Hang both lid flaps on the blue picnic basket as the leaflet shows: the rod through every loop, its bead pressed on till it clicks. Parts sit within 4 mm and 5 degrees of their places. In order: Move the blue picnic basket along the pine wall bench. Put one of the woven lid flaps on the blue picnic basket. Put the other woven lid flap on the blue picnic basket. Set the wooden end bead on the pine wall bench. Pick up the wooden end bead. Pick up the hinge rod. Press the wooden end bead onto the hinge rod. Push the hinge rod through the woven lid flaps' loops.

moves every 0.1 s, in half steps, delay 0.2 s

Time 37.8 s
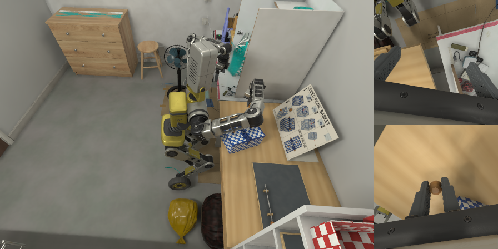C552 R612746480506600507580500440019e588686405 L562721531497600502552500585110e514680581

R490550537500490500500
R493540516500494500500
R499522504
R500508500
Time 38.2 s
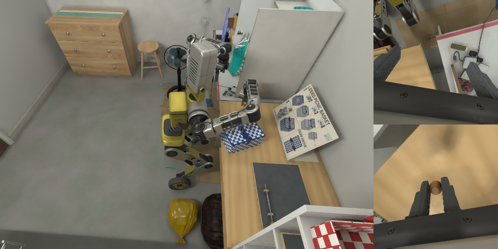C552 R608757492505600508586500449019e590693418 L562721532497600502552500585110e514680581

R500500500
hold
R500502500
R500514502
R500526502
R502530502
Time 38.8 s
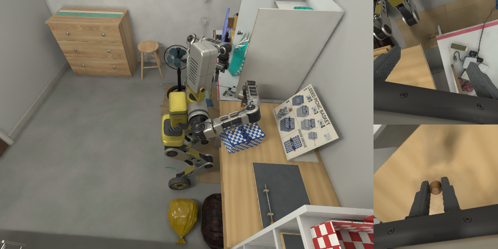C552 R608759493505600508586500449019e590694418 L562721531497600502552500585110e514680581

R500526500
R500516500
hold
R500500500
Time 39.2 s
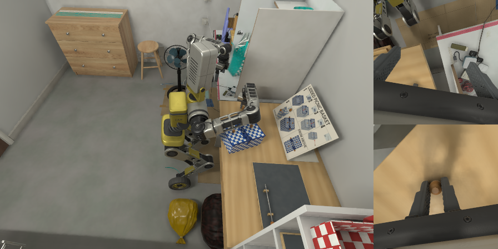C552 R609765493505600508586500449019e591697419 L562721531497600502552500585110e514680581

hold
R500500500500500500525
hold
hold
hold
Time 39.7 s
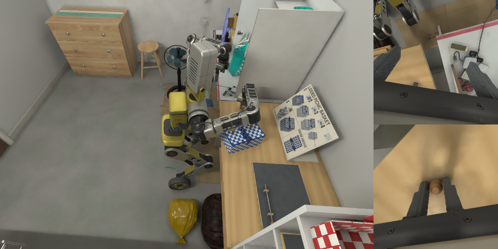C552 R609766493505600508586500449040e591698419 L562721531497600502552500585110e514680581

R500496498 L500500498500504500500
R500474492500502500500 L502504491500522502500
R501446479502506500500 L502506483503544503500
R505418452502516498500 L505508476505564503500
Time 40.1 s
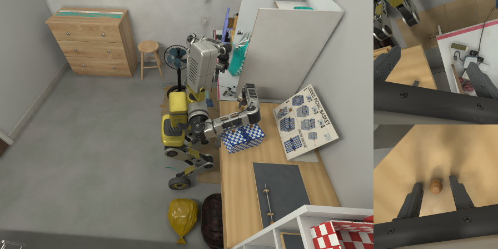C552 R608765493505600508586500449044e591697419 L562721531497600502555500583110e514680581

R511404422502526498500 L506510472505578503500
R516406398502536498500e472442404 L506512472503578503500
R521416383503542497500e464450395 L506510474502570502500
R523424374503544497500 L507508476504562501500
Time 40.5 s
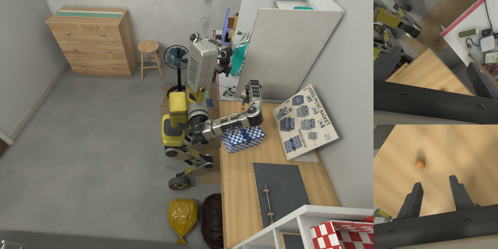C552 R610747480508599509578499437044e589689408 L563723526497600507588500547110e519676578

R524432370502546500500 L505508478504556501500
R525438365502548498500 L506508480504550499500
R525444363501550496500 L506508482504548499500
R521452358499552496500e444494414 L508508482504548499500
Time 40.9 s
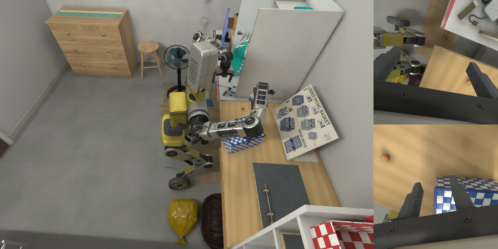C552 R615731453513599508553500415044e580680385 L565725521500599511600500502110e524674575

R518460354500554498496e442500423 L513510483504548499460e527498492
R516468353499554496500e442510427 L516512482506548499460e528498489
R513476349499556496500e444520433 L520512479507550496460e528494486
R506484347499558496500e447526436 L524514478509550494463
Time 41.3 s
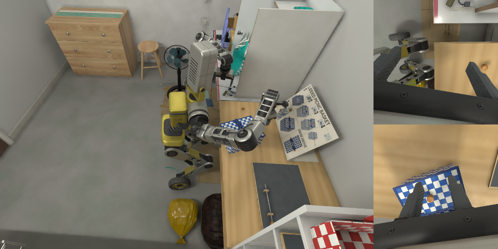C552 R619721422518598504517501401040e569680366 L567727517505599513594500466093e529672573

R500492346497558497500e448530442 L526516478509550494500
R496502347498558498500e449536448 L530516477508552492500
R492510346498558498500e453540453 L532518476508552490500
R488518347498558498500e455544457 L535518476508550490500
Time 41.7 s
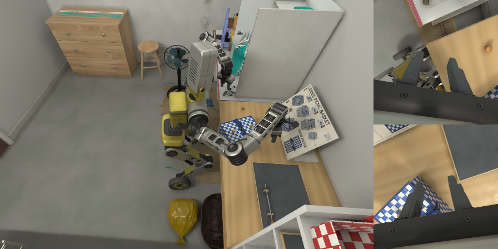C552 R620718390521598495475501403040e556685351 L572731512514598517575500433040e535671570

R484526348496560499500e459546462 L537520475508550488500
R480534349496560499500e462546468 L539522475505550487500
R479538351496558499500 L541522474505548485500
R477540353498556498500 L543520472505548485500
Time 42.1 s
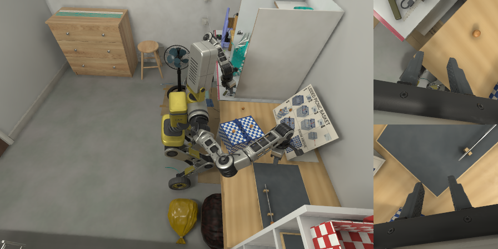C552 R617722357518597486436501423040e547695342 L580735507528595514544500410040e541671567

R475544354498556500500 L544524469503548485500
R476548356496556501500 L545526471500546484500
R477550362496554501500 L543528474498544484500
R479548378496548501500 L539530475499540486500e523532511
